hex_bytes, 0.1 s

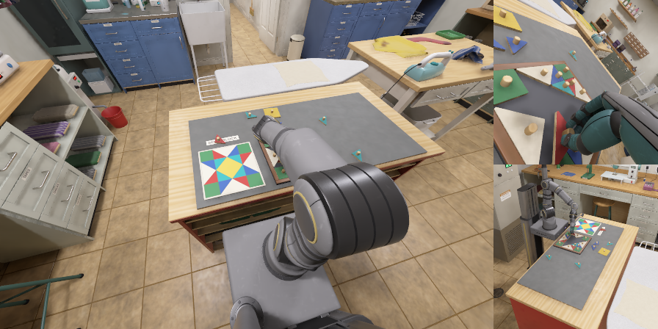R 148 504 408, 2 100 1, 88 -3 47, 8, tips 13 29 105, 18 50 105, 3 48 105. Base. Head -14 54. Camera 574, 0 81 58, 100 0 0

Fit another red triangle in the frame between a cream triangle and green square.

7FC80685884B826839FFF800800800800800800800800800800800800800800
